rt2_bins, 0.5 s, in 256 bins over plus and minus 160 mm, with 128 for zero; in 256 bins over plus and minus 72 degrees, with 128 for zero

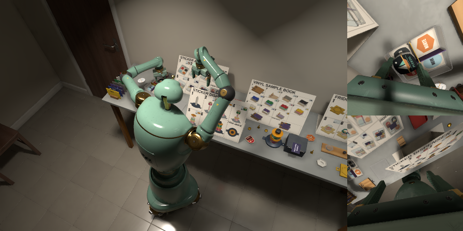R 411 10 386, 0 0 -100, 0 -100 0, 110. L 457 485 66, 0 1 -100, -81 59 1, 62. Base. Camera -478 -701 1455, 41 47 -78, 69 -72 -7

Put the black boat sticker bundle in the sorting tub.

0 128 128 128 128 128 128 0 132 126 127 129 128 132 134 128 128 128
